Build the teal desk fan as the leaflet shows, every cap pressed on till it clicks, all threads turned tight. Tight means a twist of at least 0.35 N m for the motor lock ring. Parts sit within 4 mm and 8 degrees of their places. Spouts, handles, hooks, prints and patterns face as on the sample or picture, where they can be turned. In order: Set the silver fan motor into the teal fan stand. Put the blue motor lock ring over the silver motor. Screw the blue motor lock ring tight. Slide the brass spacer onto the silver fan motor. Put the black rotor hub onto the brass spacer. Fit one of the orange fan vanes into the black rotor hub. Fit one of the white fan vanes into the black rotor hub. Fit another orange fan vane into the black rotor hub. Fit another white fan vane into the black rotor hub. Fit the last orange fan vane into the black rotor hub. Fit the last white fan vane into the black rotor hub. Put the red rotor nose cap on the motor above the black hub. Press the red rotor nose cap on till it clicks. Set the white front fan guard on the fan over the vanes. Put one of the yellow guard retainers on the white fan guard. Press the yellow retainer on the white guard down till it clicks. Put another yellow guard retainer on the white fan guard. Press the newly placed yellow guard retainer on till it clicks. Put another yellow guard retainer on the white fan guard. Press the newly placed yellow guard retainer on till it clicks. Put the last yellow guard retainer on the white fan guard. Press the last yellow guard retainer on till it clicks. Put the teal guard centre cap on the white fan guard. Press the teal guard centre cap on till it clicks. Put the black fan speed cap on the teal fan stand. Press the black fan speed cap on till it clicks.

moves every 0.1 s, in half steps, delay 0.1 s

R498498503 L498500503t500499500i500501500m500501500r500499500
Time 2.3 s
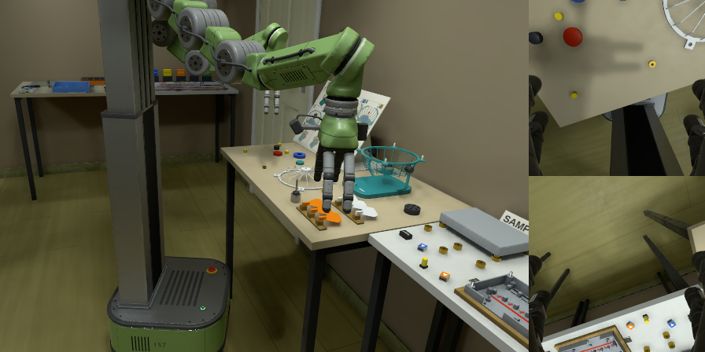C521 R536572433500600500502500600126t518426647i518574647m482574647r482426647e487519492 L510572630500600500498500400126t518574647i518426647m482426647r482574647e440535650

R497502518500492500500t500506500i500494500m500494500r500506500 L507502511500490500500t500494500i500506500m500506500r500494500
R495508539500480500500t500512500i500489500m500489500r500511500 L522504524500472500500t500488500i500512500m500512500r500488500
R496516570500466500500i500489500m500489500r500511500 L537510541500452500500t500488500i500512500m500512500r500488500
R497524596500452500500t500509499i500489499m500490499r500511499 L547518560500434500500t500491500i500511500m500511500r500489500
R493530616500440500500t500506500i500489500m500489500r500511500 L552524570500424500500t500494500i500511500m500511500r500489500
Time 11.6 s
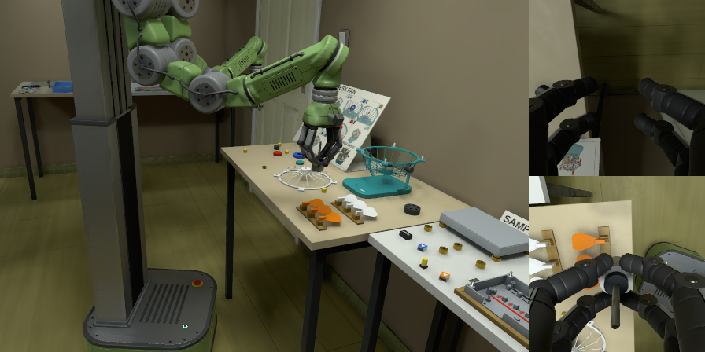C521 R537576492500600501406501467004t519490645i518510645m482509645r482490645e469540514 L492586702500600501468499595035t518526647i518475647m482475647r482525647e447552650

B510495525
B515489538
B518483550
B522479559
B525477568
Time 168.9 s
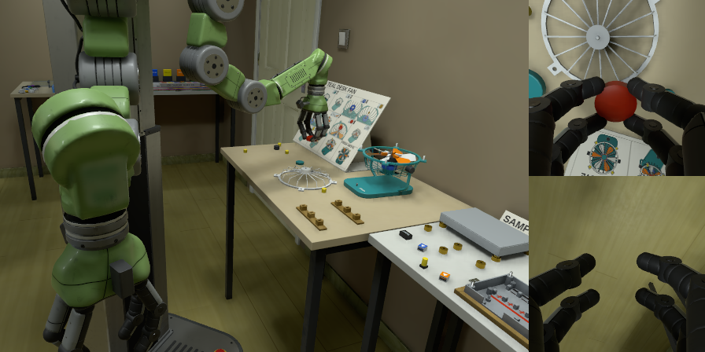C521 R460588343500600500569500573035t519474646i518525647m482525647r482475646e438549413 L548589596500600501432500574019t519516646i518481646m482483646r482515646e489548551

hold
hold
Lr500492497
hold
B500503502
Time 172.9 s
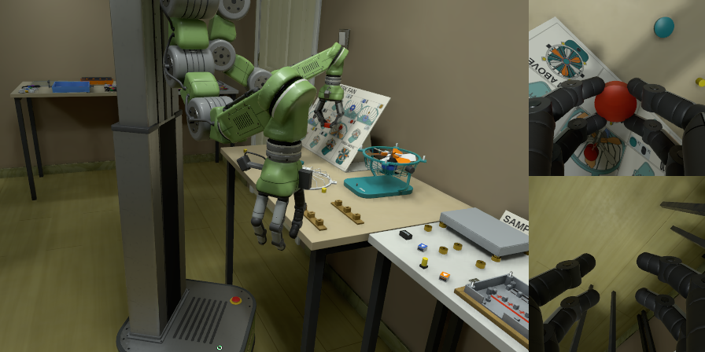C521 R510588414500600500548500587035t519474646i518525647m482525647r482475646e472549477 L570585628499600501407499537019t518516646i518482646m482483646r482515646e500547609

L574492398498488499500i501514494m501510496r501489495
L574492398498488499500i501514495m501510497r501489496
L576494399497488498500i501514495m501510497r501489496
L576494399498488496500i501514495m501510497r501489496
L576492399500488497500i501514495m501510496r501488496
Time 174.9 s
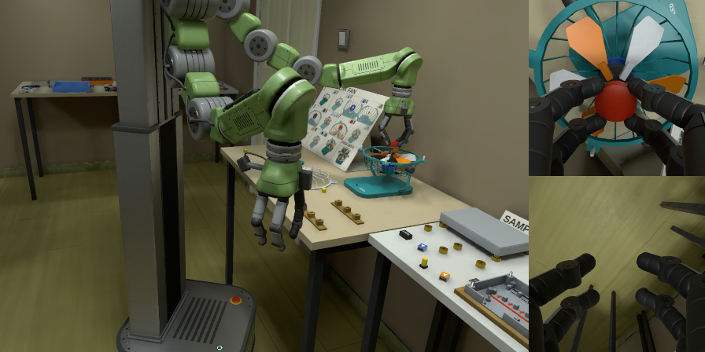C521 R510588414500600500549500587035t519474646i518525647m482525647r482475646e472549477 L611584574500600500401500515019t518516647i518481646m482483646r482515646e536533589

Li501511496m501506498r501492497
Li501511496m501507498r501492497
L496508502i501511496m501507498r501492497e504514498
L497524500i501511496m501507498r501492497e500518500
L496530502i501511497m501507498r501492498
L499518504i501511497m501507498r501492498
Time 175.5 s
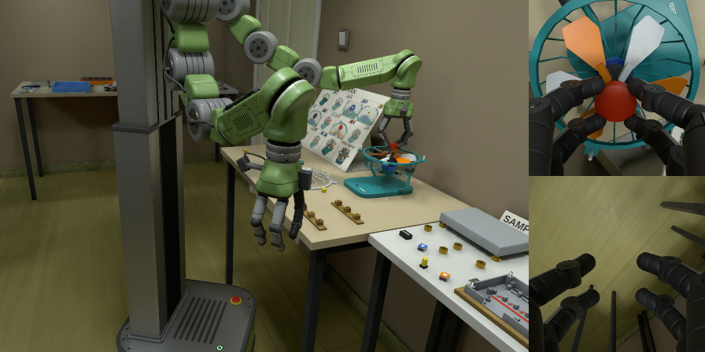C521 R510588414501600500549500587035t519474646i518525647m482525647r482475646e472550476 L611588574500600500401500515019t518516646i518481646m482483646r482515646e536535589

L498512506i501511497m501507498r501492498
Li501511496m501507498r501492497
L498502503i501511496m501507498r501492497
Li501511496m501507498r501492497
L497502500i501511496m501507498r501493497
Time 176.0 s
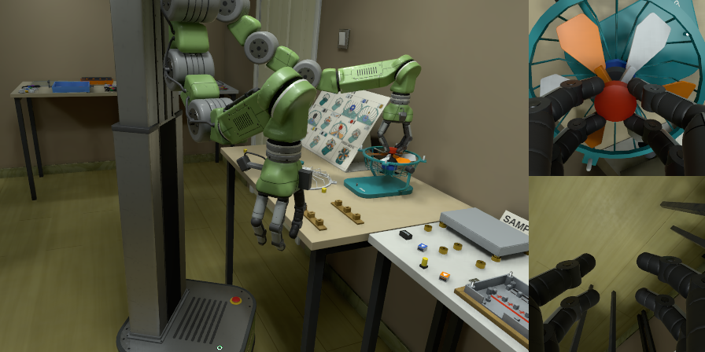C521 R510588414500600500549500587035t519474646i518525647m482525647r482475646e472550477 L611590574500600500401500515019t518516646i518481647m482482646r482515646e536536589

Li501511496m501507498r501493497
Li501511496m501507498r501493497
L498498503i501511496m501507498r501492497
Li501511496m501507498r501492497
Li501511496m501507498r501492497
Li501511496m501507498r501492497
L496498502i501511496m501507498r501492497
Li501511496m501507498r501493497
Li501511496m501507498r501493497
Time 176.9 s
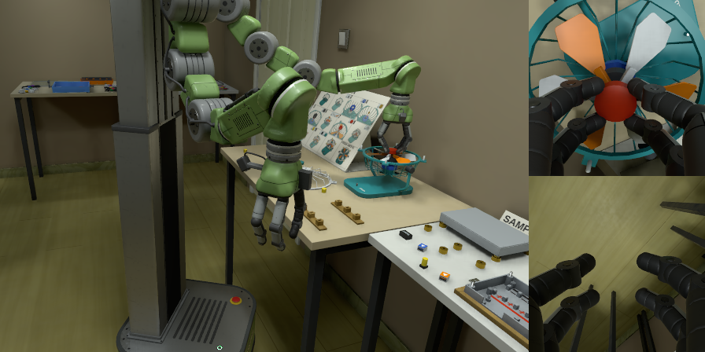C521 R510588414500600500549500587035t519474646i518525647m482525647r482475646e472550477 L611590574500600500401500515019t518516646i518481647m482482646r482515646e535536589

Lt500494498i501511496m501507497r501493497
Li501511496m501507498r501493498
Lt500495498i501509497m501505498r501494498
Lt500498499i500503499m500502499r500498499
L497500500t500501500i500499500m500499500r500501500
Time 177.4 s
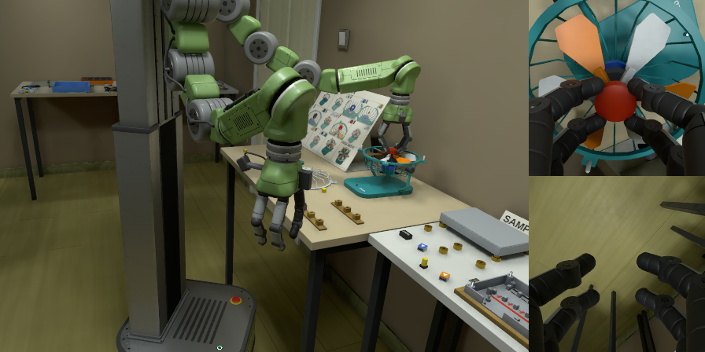C521 R510588414500600500549500587035t519474646i518525647m482525647r482475646e472550477 L611590574500600500401500515019t519516646i518481647m482482646r482515646e535536589

Lt500501500i500499500m500499500
Lt500502500i500498500m500498500r500502500
Lt500502500i500498500m500497500r500502500
L498498503t500506500i500495500m500495500r500507500
L498494503i500495500m500494500r500507500
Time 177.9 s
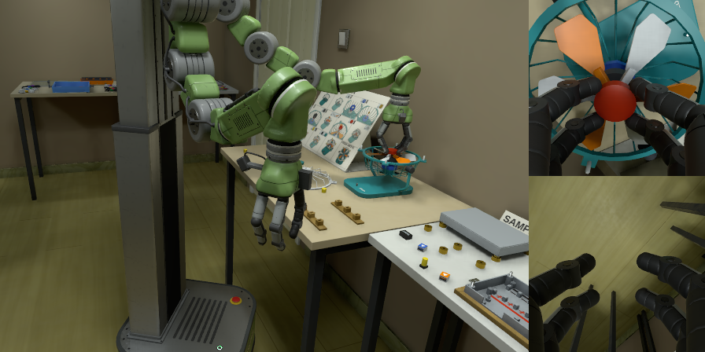C521 R510588414500600500549500587035t519474646i518525647m482525647r482475646e472550477 L611591574500600500401500515025t519519647i518478647m482479646r482518646e535536589

L498490503i500498500m500497500
L499486502i500501500m500499500
L502484501m500501500
hold
L499494502
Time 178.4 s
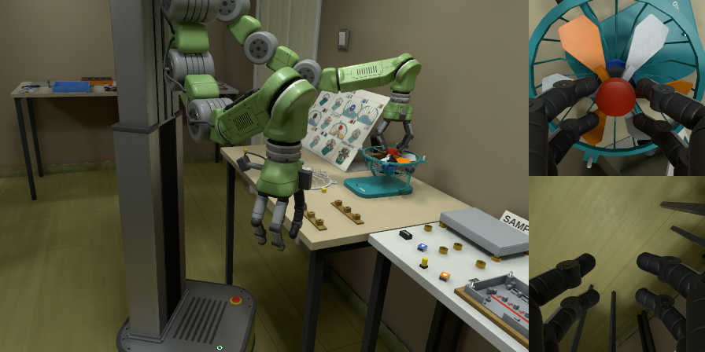C521 R510588414500600500549500587035t519474646i518525647m482525647r482475646e472550477 L612588574500600500401500515032t519524647i518476647m482476646r482524646e536535589

L496498502
hold
Lt500497500i500503500m500502500r500498500
L498500503t500495500i500505500m500504500r500496500
L498502503497500500500i500505500m500504500
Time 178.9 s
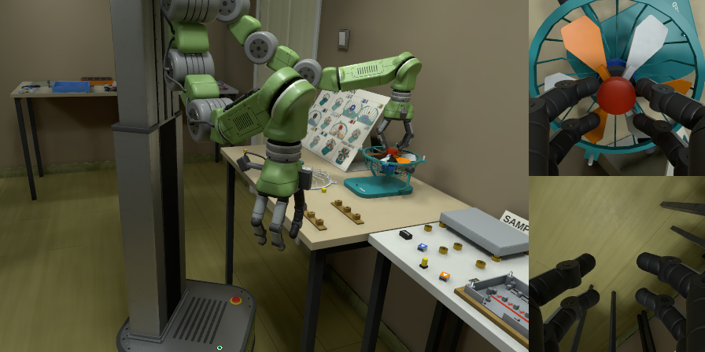C521 R510588414500600500549500587035t519474646i518525647m482525647r482475646e472550477 L611588574500600500401500515027t519522647i518478647m482478646r482523646e536535589

L498502503t500495500i500505500m500504500r500496500
L498500503500500500500t500495500i500505500m500504500r500496500
Lt500495500i500505500m500504500r500496500
Lt500495500i500505500m500504500r500496500
Lt500495500i500506500m500504500r500496500
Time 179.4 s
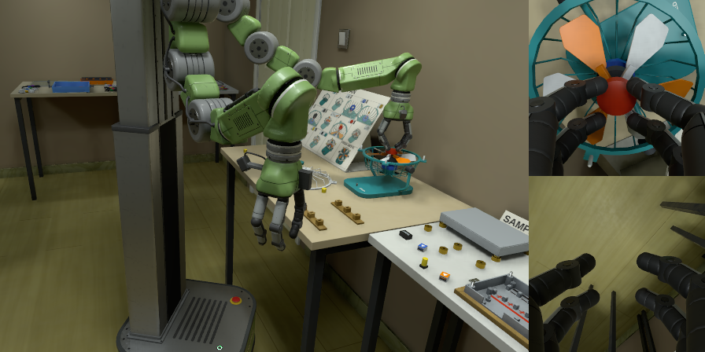C521 R510588414500600500549500587035t519474646i518525647m482525647r482475646e472550477 L611588574500600500401500515013t519514647i518485647m482483646r482517646e536535589

Li500501499m500504500r500496500
L498500503i500500499m500504500r500496500
L498504503i500504499m500501500r500499500
L498510503t500490495i500518493m500515494r500486494
L498514503t499481490i500531485m500527486r500473486
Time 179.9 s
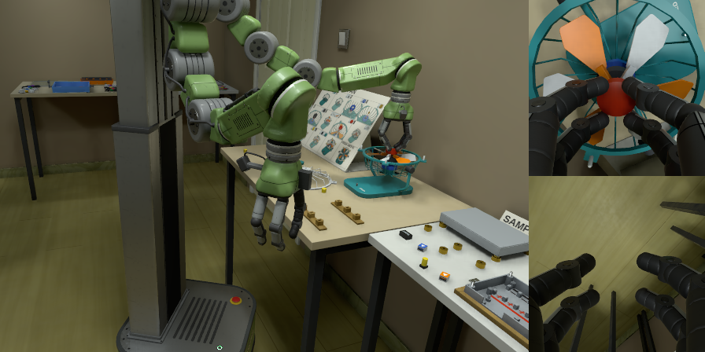C521 R510588414500600500549500587035t519474646i518525647m482525647r482475646e472550477 L611589574500600500401500515010t519511647i518486647m482486647r482515647e536535589

L496520502t499476486i500537478m500533480r500467480
L496526502i500536479
L496532502t498477487
L495538504t497477488i500537478m500533480r500465480
Lt496478487i500539476m500535479r500463479
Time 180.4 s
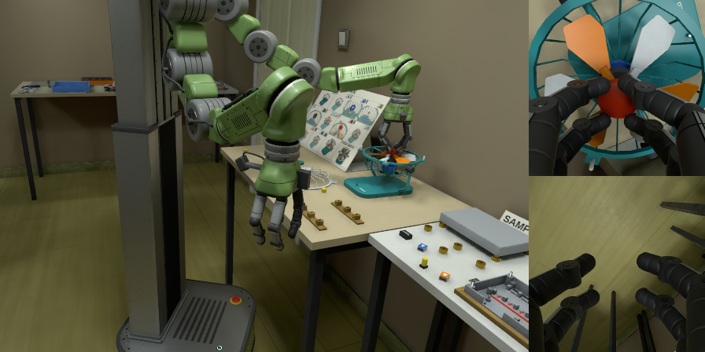C521 R510588414501600500548499587035t519474646i518525647m482525647r482475646e472550476 L612590574502600500401502515005t522508645i518486647m482487646r482515646e536535589

L495538504t496477486i500540474m500536477r500462477
hold
hold
L495522504t497477486i500539475m500535478r500463478
L495508504t497484491i500530483m500527485r500471485
L493492502t497499498i500511495m500509496r500489496
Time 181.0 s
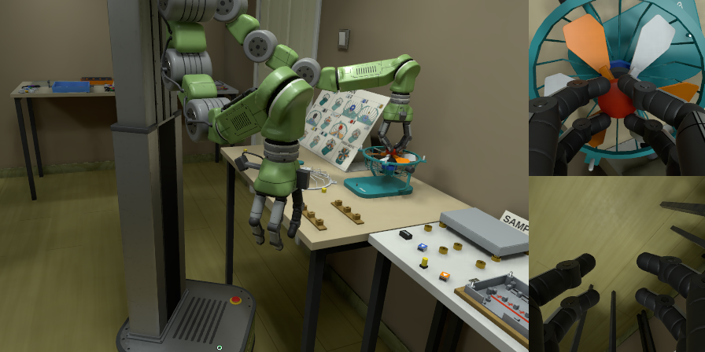C521 R510588414501600500549499587035t519474646i518525647m482525647r482475646e472550476 L612590574501600500401501515005t522508645i518486647m482487646r482515646e536535589

L493476502t498511501i500496499m500495500r500503500
L493462502t497513502i500493500m500492501r500505501
L496454502t497513502i500491500m500490501r500505500
L493474502t498506501i500494501m500494501r500504501
Lt499501500i500498500m500498500r500501500
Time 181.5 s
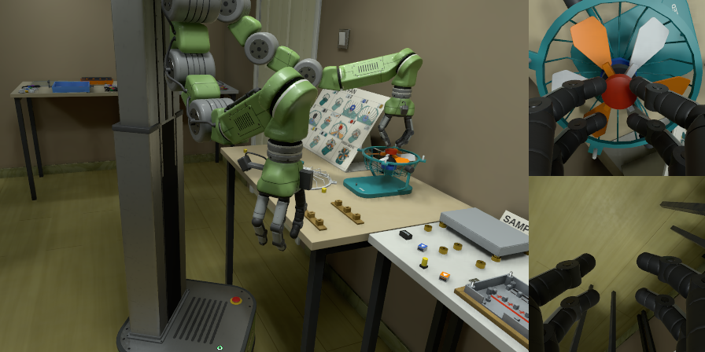C521 R510587414501600500549500587035t519474646i518525647m482525647r482475646e472550477 L611583574500600500401500515025t519521646i518480646m482480646r482520647e536534589

Lt500498500
Li500501500
hold
hold
L475490503t500503500i500498500m500498500r500502500
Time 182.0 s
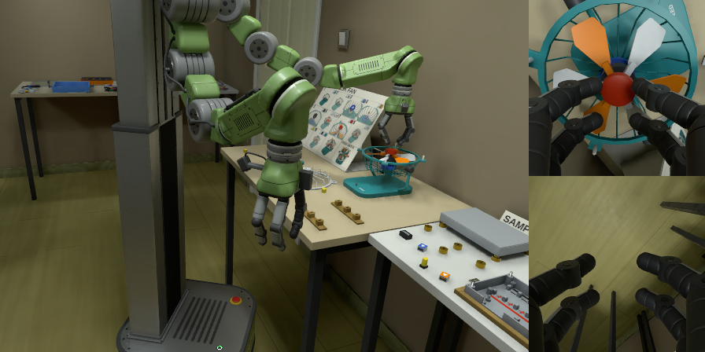C521 R511588414500600500548500587035t519474646i518525647m482525647r482475646e472550477 L612583574500600500401500515024t519520646i518480646m482479646r482520647e537534589

L450486502500502500500
L419494503
L396504503500504500500
L381514504r500501500
L377518506499504502500
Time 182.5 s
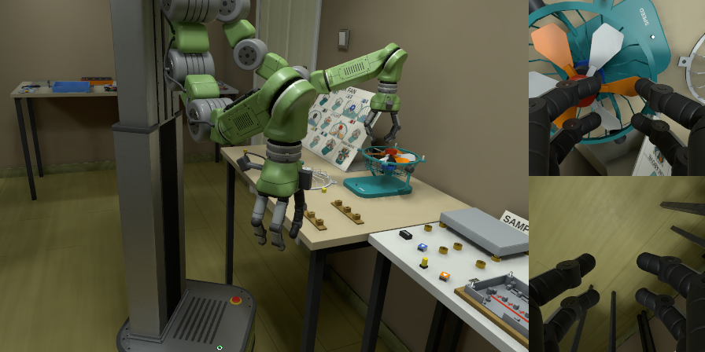C521 R510588414500600500549500587035t519474646i518525647m482525647r482475646e472550476 L594582574501600500401501517029t519523647i518478646m482478646r482522647e519546591

L376524510
L377526511500504503500
L379530513
L382532515500504503500
L386536520
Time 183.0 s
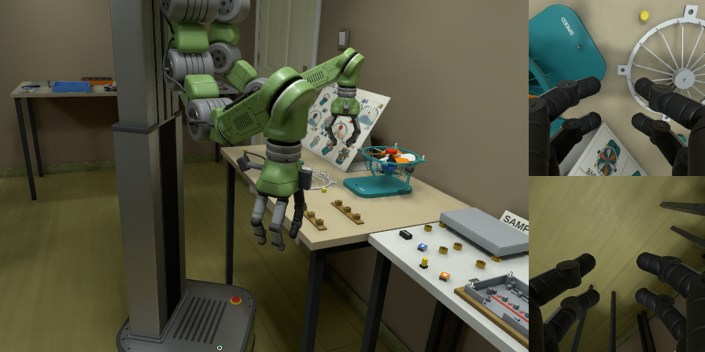C521 R510588414500600500549499587035t519474646i518525647m482525647r482475646e472550476 L563588576501600499402501520029t519523647i518478646m482478646r482523647e490556596

L392540522500504503500
L414538522
L440534519
L469520511
hold
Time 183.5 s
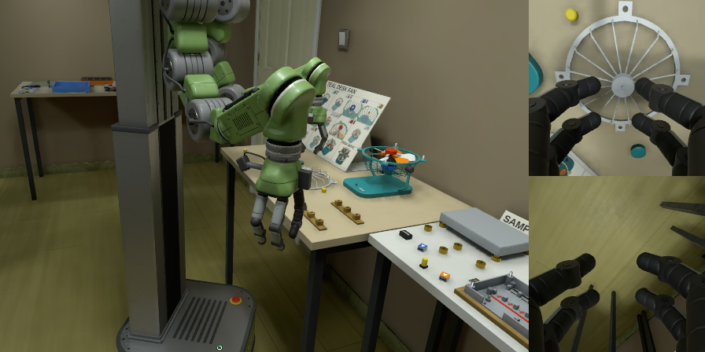C521 R510588414500600500549500587035t519474646i518525647m482525647r482475646e472550476 L541597581501600500402501522029t519523647i518478646m482478646r482523647e471562602

L497502500
hold
hold
L500520510t500498500i500502500m500502500r500498500
L502544517t500495499i500507498m500506498r500493498e490514503
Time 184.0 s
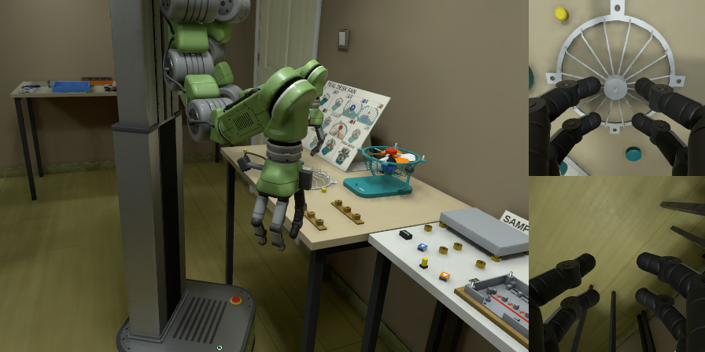C521 R510588414500600500548500587035t519474646i518525647m482525647r482475646e472550476 L541598581500600500402500522029t519523647i518478646m482478646r482523647e471562602

L505560519t500498500i500501500m500501500r500498500e488514503
L504564518t500494499i500508498m500508498r500491498
L502558514t500501501i500498501m500498501r500502501
L499544507
L500524503
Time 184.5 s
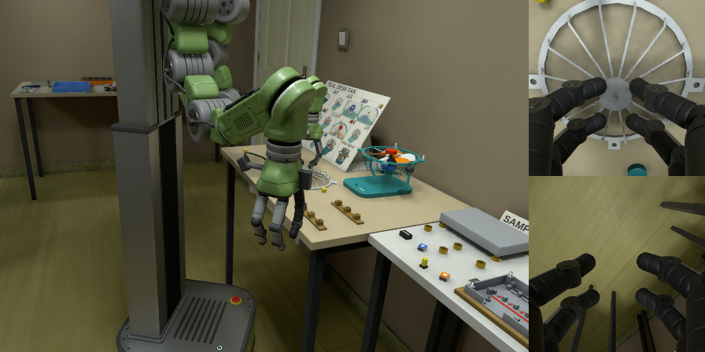C521 R510588414500600500549500587035t519474646i518525647m482525647r482475646e472550476 L542613585500600500402500522019t519518646i518483646m482482645r482517646e469566602

hold
hold
hold
L499500502t500494499i500504500m500504500r500495500
L499502502
Lt500494500i500505500m500504500r500495500
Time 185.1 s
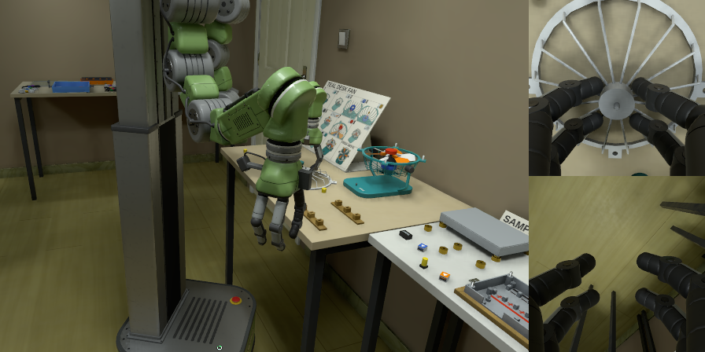C521 R510588414500600500549500587035t519474646i518525647m482525647r482475646e472550476 L542615585500600500402500522018t519516646i518482646m482482646r482517647e468566602

Lt500496500i500505500m500504500r500495500
Lt500497500i500505500m500504500r500495500
L498502503i500502500m500504500
Lt500497499i500505498m500503499r500494498
L498502503t500491496i500514494m500512495r500485494
L499498502t500486494i500522490m500520491r500477490
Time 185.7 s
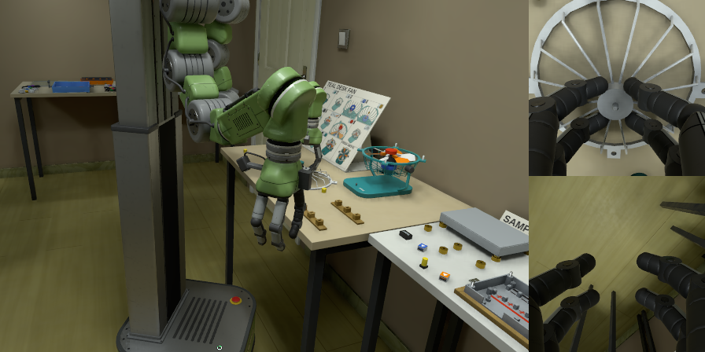C521 R510588414500600500549500587035t519474646i518525647m482525647r482475646e472550476 L542615585500600500402500522010t519512646i518486646m482486646r482513646e468566602

L499486502500500500500t500485493i500522490m500521490r500480490
L500464500500502500500t500491496i500514494m500513494r500488495
L501440498500504500500
L509410492500506500500t499490496i500514494m500513494r500487495
L521386483500508500500r500487494
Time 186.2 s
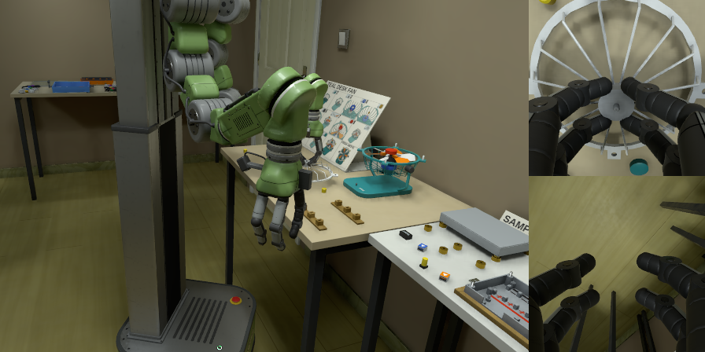C521 R510588414500600500549500587035t519474646i518525647m482525647r482475646e472550476 L543603584500600500403500524007t519511646i518488646m482488645r482511646e471563602

L541384473500508500500t499489495i500517493m500516493r500485493
L559394467500508500500t500486493i500520491m500519491r500482491
Re500502500 L580410466500508500500e584404474
L598422465500510500500
L617440469498510499500
